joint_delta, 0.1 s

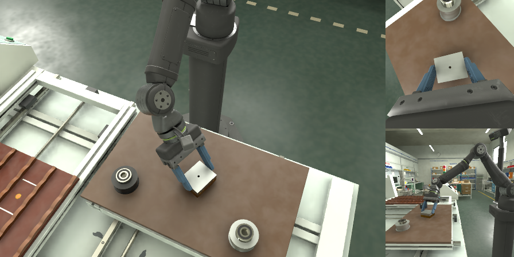R joints 82 48 75 48 48 88, 237 -655 33, 59 -22 -78, -34 -94 0, 69. Camera 376 -1001 744, -24 54 -81, 91 41 0

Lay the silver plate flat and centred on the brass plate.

R500500500500499500531
